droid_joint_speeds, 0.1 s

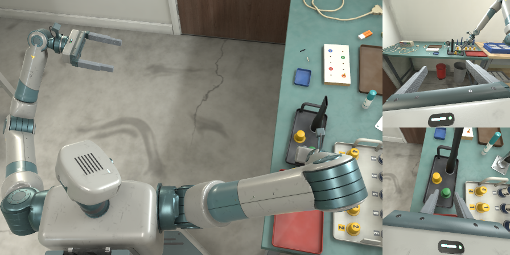R joints 12 138 -68 131 145 7 155, 333 -647 965, 55 -15 -82, -26 -96 0, 48. L joints 63 26 -29 88 -65 81 -34, 638 39 1168, -12 -96 -25, -99 8 14, 125. Torso joints 659. Camera -264 -326 2213, 49 7 -87, 0 -100 -8

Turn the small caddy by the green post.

[-0.24, -0.15, 0.12, -0.07, 0.02, 0.17, 0.01, 0.62, -0.18, -0.10, -0.14, 0.20, -0.11, -0.28, 0.46, 0.02, 0.002]
